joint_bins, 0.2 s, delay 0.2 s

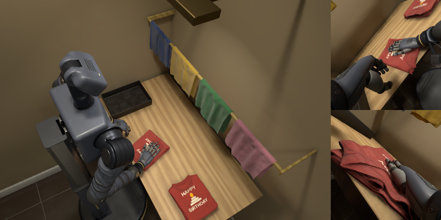R joints -28 -1 -15 78 -35 14 21, 311 -41 752, 43 20 -88, 80 37 47, 30, tips 56 103 75, 27 143 97, 4 153 103, -18 144 99, -40 123 86. L joints -14 47 -63 134 -24 -62 55, 212 105 914, 1 -1 -100, -91 42 -1, 31, tips 14 -24 124, 21 -70 125, 4 -70 125, -13 -71 122, -27 -72 109. Torso joints 881. Base. Camera -44 -658 2248, 36 47 -81, 83 -56 4

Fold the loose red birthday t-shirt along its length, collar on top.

128 128 128 128 128 128 128 79 128 128 128 128 129 128 128 128 128 128 128 127 128 128 128 128 128 128 128 128 128 128 82 128 128 128 128 128 128 128 128 128 128 128 128 128 128 128 128 128 128 128
